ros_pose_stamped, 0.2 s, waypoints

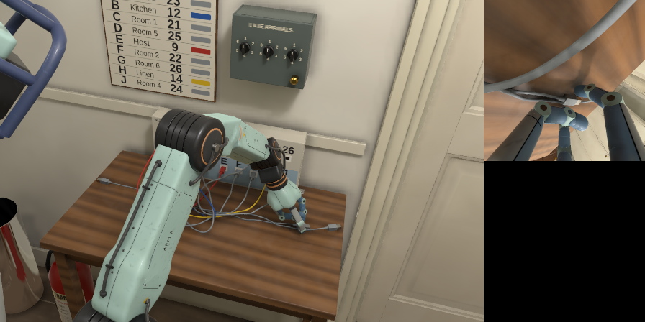R 509 -266 10, 4 -45 -89, 8 -89 45, 37, tips 0 25 111, 23 13 147, -23 14 147. Base. Camera -409 -289 843, 80 17 -57, 24 -97 6
pose: {position: {x: 0.5088, y: -0.2662, z: 0.0098}, orientation: {x: 0.972, y: 0.045, z: 0.011, w: 0.232}}
gripper: {position: 0.0366}
thumb: {thumb_x: 0.0000, thumb_y: 0.0254, thumb_z: 0.1110}
index: {index_x: 0.0233, index_y: 0.0130, index_z: 0.1467}
middle: {middle_x: -0.0232, middle_y: 0.0135, middle_z: 0.1467}
base: {forward: 0.0000, left: 0.0000, turn_left: 0.000}

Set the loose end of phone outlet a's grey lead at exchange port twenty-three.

pose: {position: {x: 0.5088, y: -0.2659, z: 0.0101}, orientation: {x: 0.971, y: 0.046, z: 0.009, w: 0.235}}
gripper: {position: 0.0055}
thumb: {thumb_x: 0.0000, thumb_y: 0.0253, thumb_z: 0.1107}
index: {index_x: 0.0034, index_y: 0.0023, index_z: 0.1394}
middle: {middle_x: -0.0038, middle_y: 0.0024, middle_z: 0.1395}
base: {forward: -0.0007, left: 0.0000, turn_left: 0.000}
